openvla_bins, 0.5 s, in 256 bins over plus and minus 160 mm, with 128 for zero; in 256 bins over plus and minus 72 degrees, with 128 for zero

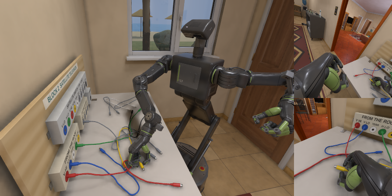R -27 309 668, 17 98 -1, -91 16 -37, 9, tips 18 29 106, 18 64 108, 7 43 74, -10 40 66, -21 39 60. L 382 101 517, -83 45 33, 12 -44 89, 10, tips 17 -29 106, 17 -65 107, 6 -43 74, -10 -40 66, -21 -39 60. Base. Camera 574, 3 -89 -45

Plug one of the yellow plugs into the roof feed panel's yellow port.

128 128 128 128 127 128 1 128 130 128 128 123 128 128 128 128 128 128 128 128 128 128 128 128 128 128 128 128 26 128 128 128 128 128 128 128 128 128 128 128 128 128 128 128 128 128 128
